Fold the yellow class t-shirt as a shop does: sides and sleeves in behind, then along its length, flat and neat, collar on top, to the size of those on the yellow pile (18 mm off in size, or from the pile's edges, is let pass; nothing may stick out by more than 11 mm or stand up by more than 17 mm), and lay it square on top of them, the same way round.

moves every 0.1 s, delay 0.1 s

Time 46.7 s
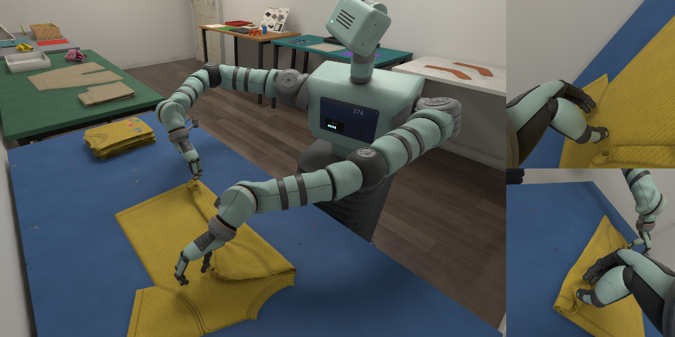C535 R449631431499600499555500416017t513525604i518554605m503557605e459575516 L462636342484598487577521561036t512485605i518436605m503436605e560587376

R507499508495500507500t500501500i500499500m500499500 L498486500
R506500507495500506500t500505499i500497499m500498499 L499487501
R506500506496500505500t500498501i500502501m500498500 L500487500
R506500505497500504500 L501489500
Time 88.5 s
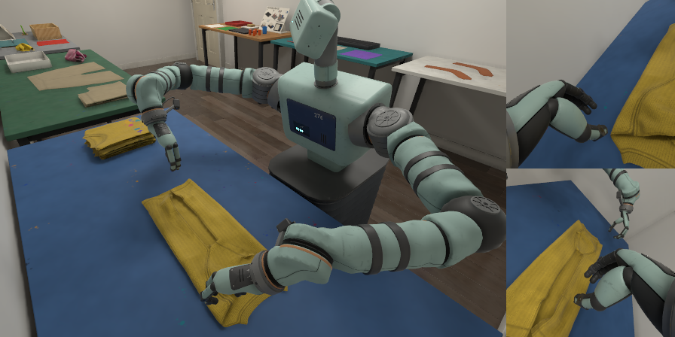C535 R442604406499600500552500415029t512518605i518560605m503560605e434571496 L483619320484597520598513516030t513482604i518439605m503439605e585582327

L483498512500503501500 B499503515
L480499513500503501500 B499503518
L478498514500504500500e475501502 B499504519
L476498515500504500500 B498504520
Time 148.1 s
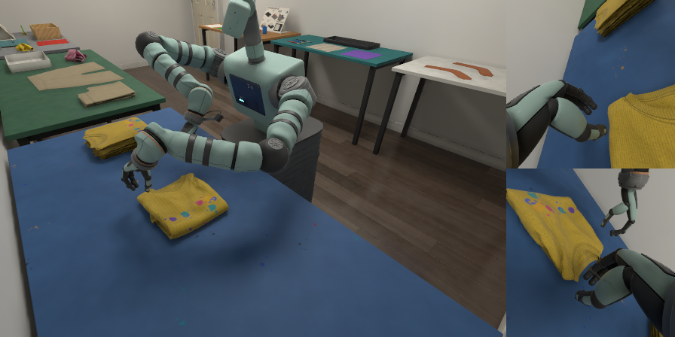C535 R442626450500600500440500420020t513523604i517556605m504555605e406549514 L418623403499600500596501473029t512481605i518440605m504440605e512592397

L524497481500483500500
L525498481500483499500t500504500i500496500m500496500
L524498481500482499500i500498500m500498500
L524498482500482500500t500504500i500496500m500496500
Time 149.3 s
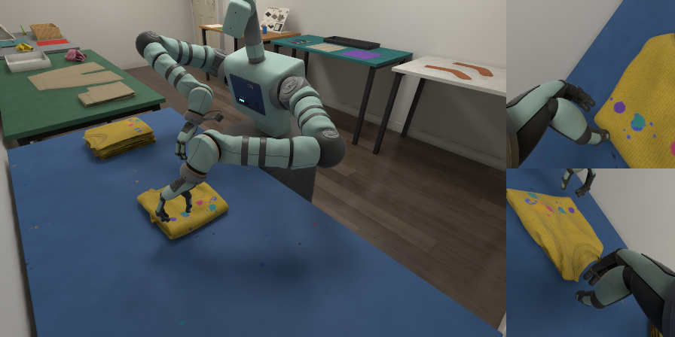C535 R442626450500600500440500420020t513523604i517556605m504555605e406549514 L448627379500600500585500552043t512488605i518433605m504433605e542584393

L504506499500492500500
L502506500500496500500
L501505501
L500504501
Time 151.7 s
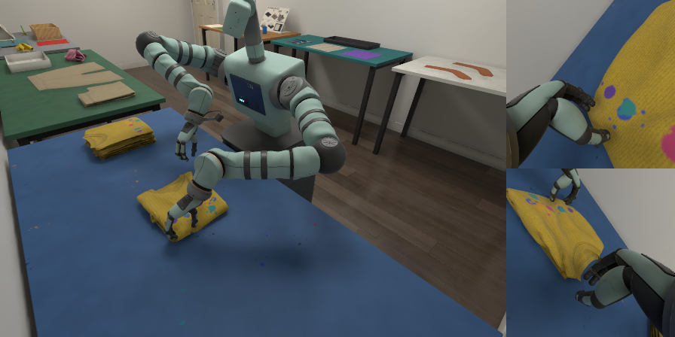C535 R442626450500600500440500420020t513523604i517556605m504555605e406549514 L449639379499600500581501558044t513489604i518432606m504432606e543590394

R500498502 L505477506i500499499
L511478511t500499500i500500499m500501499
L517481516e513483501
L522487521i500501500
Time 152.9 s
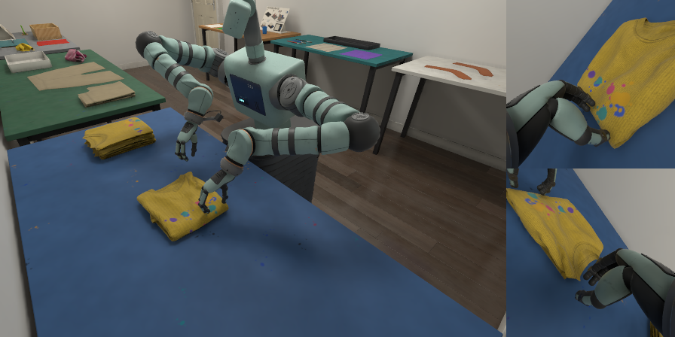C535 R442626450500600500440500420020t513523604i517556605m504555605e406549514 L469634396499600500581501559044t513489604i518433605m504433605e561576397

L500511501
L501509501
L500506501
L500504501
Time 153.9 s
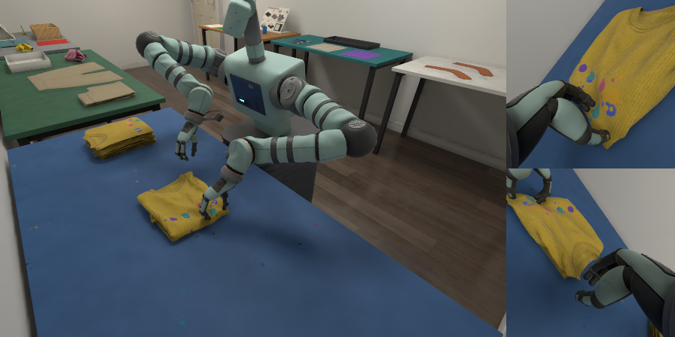C535 R442626450500600500440500420020t513523604i517556605m504555605e406549514 L469640396499600500581501558044t513489604i518433605m504432606e560580397

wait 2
Lm500499500
hold
Li500498500
hold
Rt500499500m500501500 L501500501
L501497501
Ri500501500m500502500 L500493501
Rt500499500 L500489501500501500500
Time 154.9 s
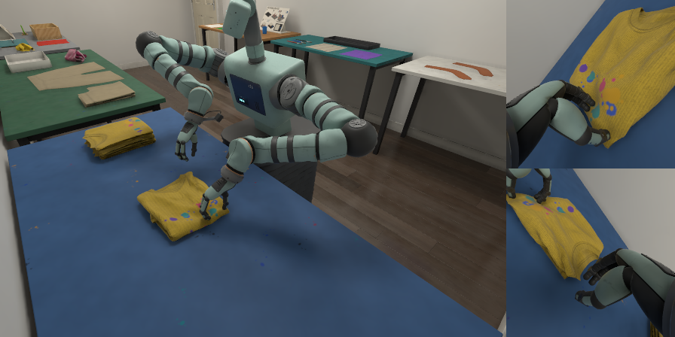C535 R442626450500600500440500420021t513523604i517556605m504556605e406549514 L469639396499600500581501558045t513489604i518432605m504432606e560580397

Rt500498500i500502500 L500486501
L499485501500501500500i500501500m500501500
Rt500498500i500502500m500502500 L499485501
L498485501499501500500
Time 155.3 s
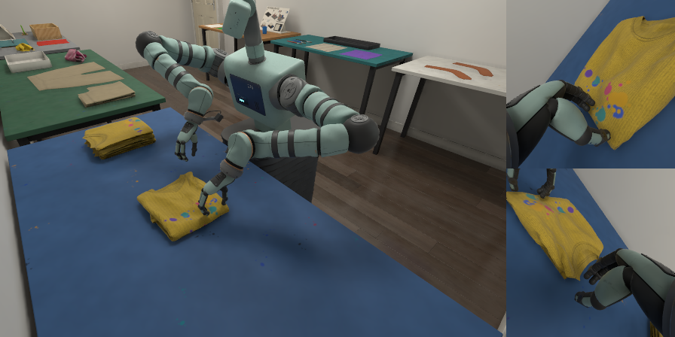C535 R442625450500600500440500420024t513521604i517558605m504557605e406549514 L469634396499600500582500557045t513489604i518431605m504432606e561577397

Rt500498500i500502500m500502500 L498486500499502500500
L498487500500503500500
Rt500497500i500502500m500502500 L497487500500504500500t499499500
R500498501t500498500 L494488500500508500500
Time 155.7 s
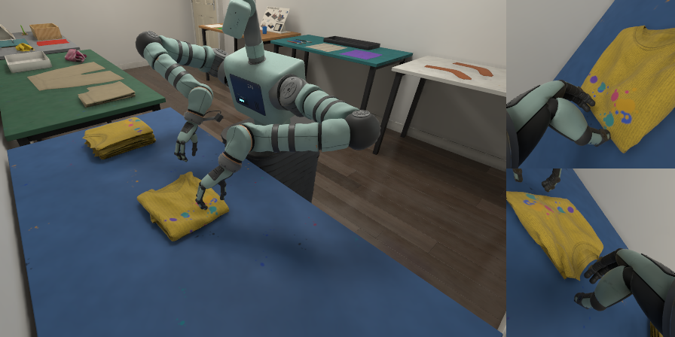C535 R442626450500600500440500420028t512519604i518560605m503560605e406549514 L467628395499600500585501553044t513489604i518432605m504433606e561574397

R500498501500499500500t500497500i500502500m500503500 L490489500500512500500i500501500
Ri500502500 L485489500500514500500
Rt500497500i500503500m500503500 L481489499500515500500t500499500m500501500
L477489499500516500500
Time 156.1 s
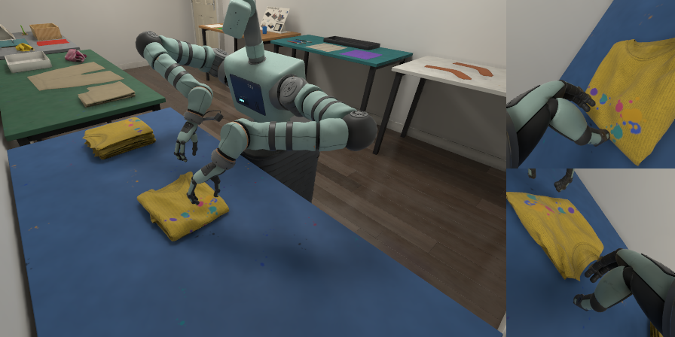C535 R442625450500600500441500419033t512516604i518562605m503563605e406549514 L461624395500600500594500535043t512488604i518433605m504433606e557575396

Rt500497500i500503500m500502500 L474490500499516500500
L471491501499516500500i500501500
R500499501i500502500m500502500 L470491501500516500500m500501500
R500499501500501501500 L470492502500516500500
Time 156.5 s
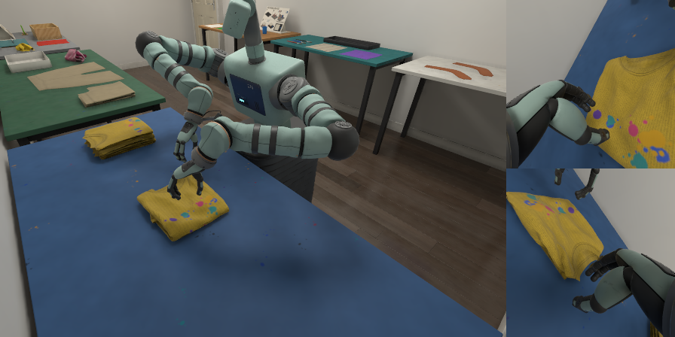C535 R442625450500600500441500419038t512514604i518565605m503564605e406549514 L450621394500600500599500514042t512488604i518433605m504433606e548579394

R501499500499502501500 L470493503499516501500
R501499499499503501500 L473494505499516501500
R500499499498503502500 L476495506500515500500
R500499497498504502500 L479497508499515499500
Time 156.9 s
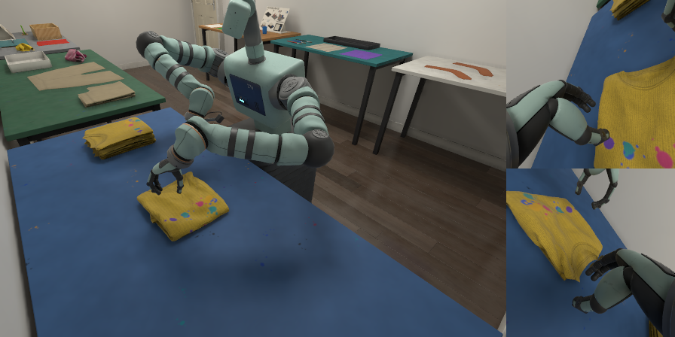C535 R442626449498600498438497422039t512514604i518566605m503566605e408548513 L436618396500600500599500486041t512488604i518434605m504434606e531585393

R501499496498504502500 L481499510498515499500
R501500495498504502500 L483500510498514498500
R501500494498504502500 L484501510498514497500
R501500493498503502500 L484503511498514497500
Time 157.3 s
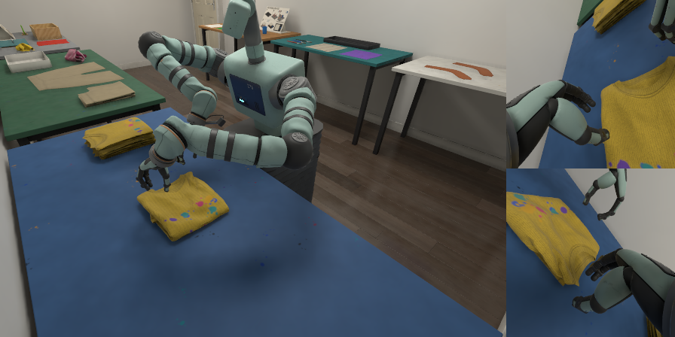C535 R442626446495600496433493426039t512514604i518566605m503566605e411548509 L428619400503600497593496464041t512488604i518434605m504434606e519587395

R501501493498503502500 L485504511498513498500
R501501493498503502500 L485504511498512498500
R502500492498503501500 L486505511498512498500
R501500492498503501500 L487505511498511498500
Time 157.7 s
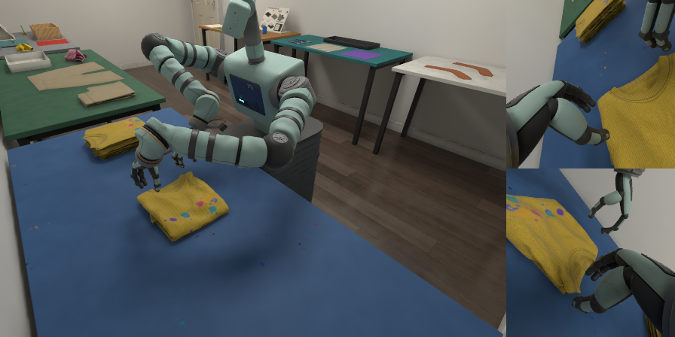C535 R442627442492599494430490429039t512514604i518566605m503566605e414549505 L421622404506600494584492446041t512488604i518434605m504434606e508588398

R501501493498503502500 L488506511498511498500
R501500493498503502500 L489506511498510498500
R501500493498502501500 L490507511498509498500
R501500494498502501500 L492506511499509498500
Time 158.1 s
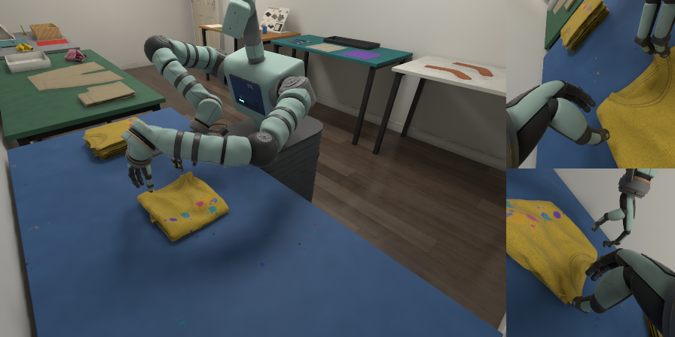C535 R442628438490599492427487433039t512514604i518566605m503566605e417550502 L416625408508599490574487434041t512488604i518434605m504434606e500589402

R501500495499502501500 L493506510499508498500
R501500495499502501500 L493506509499507499500
R500500495499502501500 L494505508499507499500
L497502506
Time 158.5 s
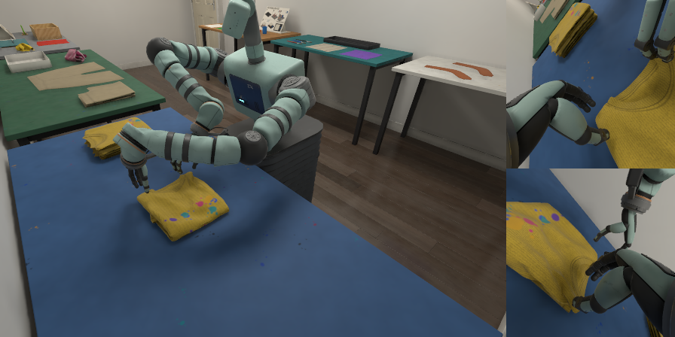C535 R442629435488599491426485435039t512514604i518566605m503566605e419551501 L413628411509599489566485426041t512488604i518434605m504434606e495590404

hold
hold
hold
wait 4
R500501502t500499500 L500501501
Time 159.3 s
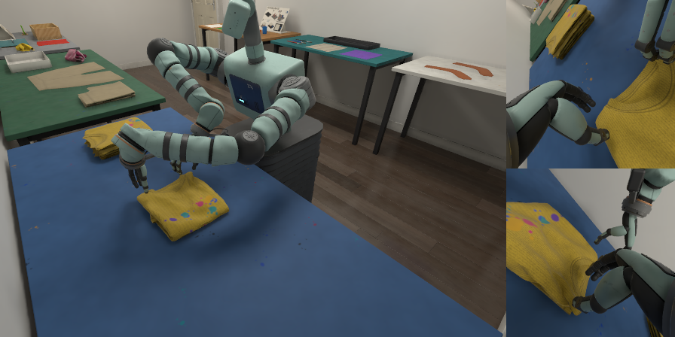C535 R442629435488599491425485435039t512514604i518566605m503566605e420552500 L413629412509599488565485425041t512488604i518434605m504434606e494590405

R500507501 L500505501
R500512501i500501500m500501500 L500510502m500499500
R500514501500500499500 L500513502
R500515500t501498500 L500515501t500501500i500499500
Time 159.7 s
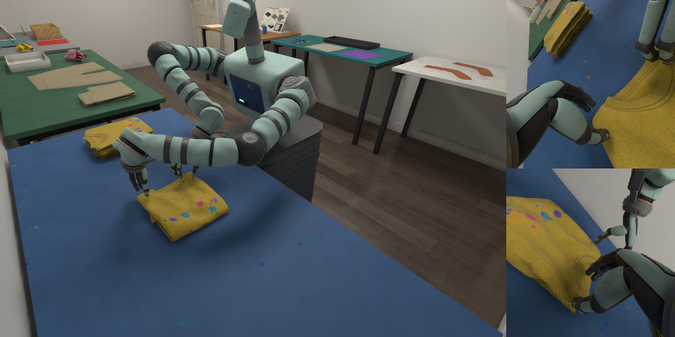C535 R442633434488599491425485435040t512513604i518566605m503566605e420554499 L413633412509599488565485425041t512488604i518434605m504434606e493592406

R501516500i500501500m500501500 L500515501m500499500
R501515501499501499500i500501500 L500514502
R500513501t500499500 L500512502501501500500
R500509501 L500509501
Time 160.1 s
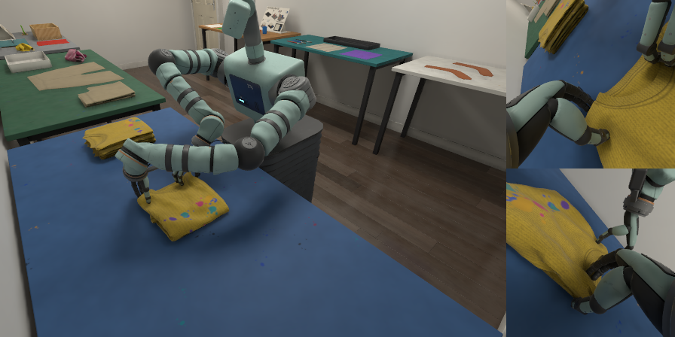C535 R442641434489599490425485436043t512511604i518567605m503567605e420560497 L412640412509599489564485425043t513489604i518433605m504433606e493597407

R500506502 L501505501
R499504501 Li500499500m500499500
R499503500 L500504499i501498500
Rt500497501 L500503499m500498500
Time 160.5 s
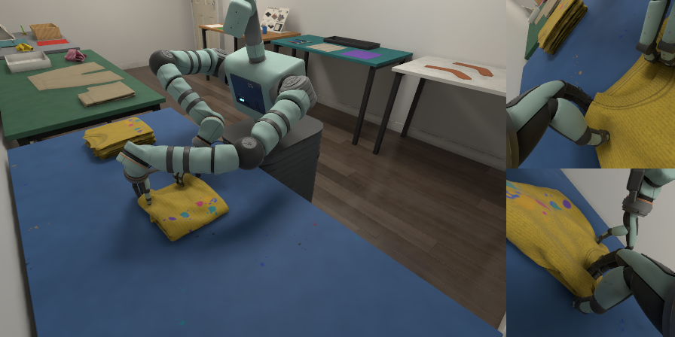C535 R443641434490599490425486436042t513513604i518568605m503568605e419561497 L412641412509599489564486424043t512490604i518434605m504434605e493597408

R499502500t500497501
L501502500
R500502501t500497501m500500501 Li500497501m500498500
L501501500
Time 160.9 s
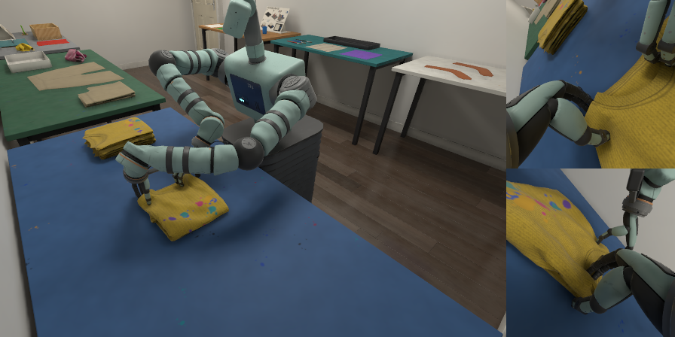C535 R443641434490599490424486436042t513512605i518567605m503568605e419561497 L412641412509599489564486425044t513490604i518434605m504432605e493597408

R500501501 Lm500498501
Rt500496500 Lm500500501
Rm500501500 Li500496500m500501500
Rt500496500
Lt501499500
Rt500496500i500501500
Rt500495500
Rm500500499
hold
Rt501496500i500500501 Lt500498500i500497500
Rt500501500i500498500m500499500 Lt500497500i500501500
R499501501t501507499i500495500m500497500 L501502500498499499500t500492500i500505500m500502500
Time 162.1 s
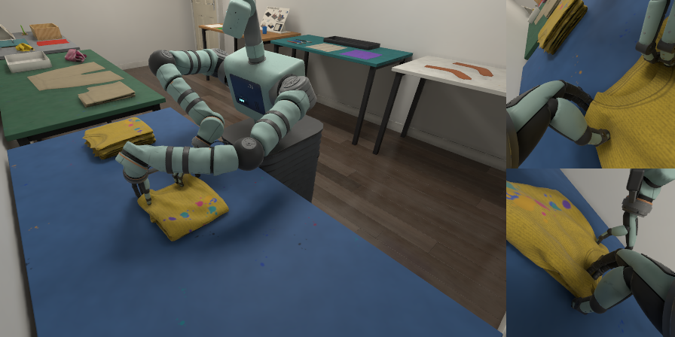C535 R443641434490599490425486436043t512512604i518568606m503568605e420561497 L412641412509599489564486424044t513489604i518433605m504432605e493597408

R498501500499500501500t501516498i500490499m500495500 L502501499t501485498i499510499m500505499
R498501500499500502500t502526494i500484497m500491498 L502501499499500499500t502475494i499516497m500509498
R499500500499500502500t502524493i500483496m500490498 L502501499499500499500t502477494i499515497m500509498
R499500500t501516495m500491498 L502500500498500499500t500488498i500507499m500506500
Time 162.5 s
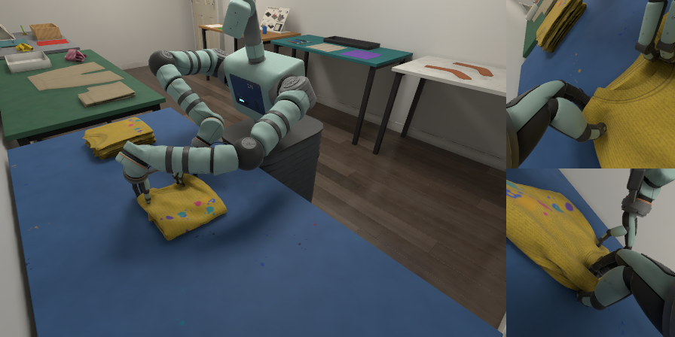C535 R442641434488599489425484436018t514529602i518559604m503561604e420561497 L413641411510599488564484425021t514475602i517444604m504439604e493597407

R499500500499500501500t500504500i500492499m500495500 L502500500498500499500t499496500i500503500m500504500
R499500500499500501500t499497502i500496500m500498501 L502500500499500499500t499502502i500501501m500502501
R499500500499500501500t500496502i500498500 L502500499499500498500t499503501i500501500
R499501500499500501500t499493502i500501500m500501501 L502501499498500498500t499506502i500499501m500500501
